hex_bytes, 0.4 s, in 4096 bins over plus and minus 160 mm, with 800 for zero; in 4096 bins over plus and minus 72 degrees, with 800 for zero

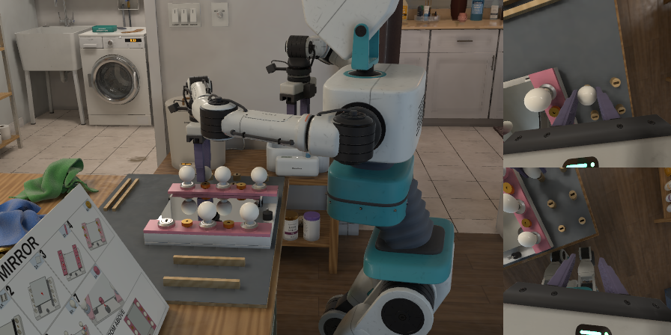R 125 495 1579, 0 100 0, 57 0 82, 57. L -152 595 1548, 0 100 0, 23 0 97, 43. Base. Camera 651, -1 35 94, 100 2 0

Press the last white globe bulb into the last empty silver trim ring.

8008008008008008008E07FF8074C1800800800BC2800800800
